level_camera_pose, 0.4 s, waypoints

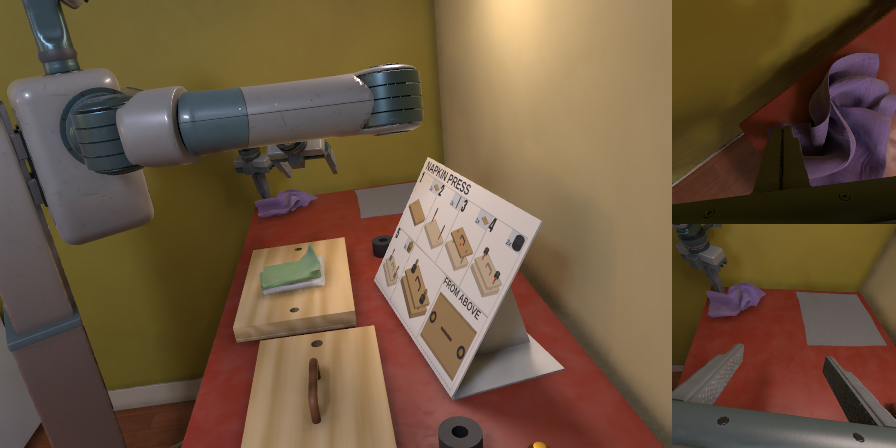R -111 349 1288, 11 62 78, 99 0 -14, 109. L -312 541 1697, 10 97 20, 90 0 -44, 1. Base. Camera 565, -5 36 93, 99 14 0
R472587572511562578599500486109 L422635674510597520590500456001 B500500500

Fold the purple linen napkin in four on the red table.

L422631674510598520590500456000
